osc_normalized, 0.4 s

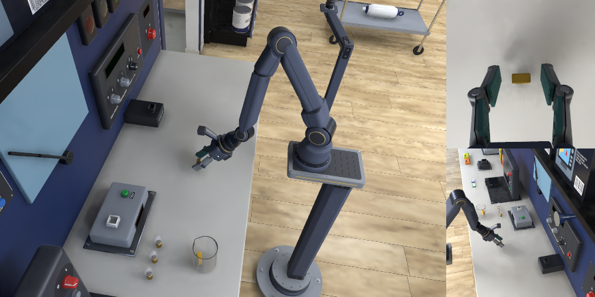R 499 51 48, 65 -1 -76, -1 -100 0, 50. Camera 349 865 1008, 6 -68 -73, -99 -14 6

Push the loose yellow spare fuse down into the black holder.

[0.012, -0.004, -0.040, 0.001, -0.011, -0.001, 0.26]
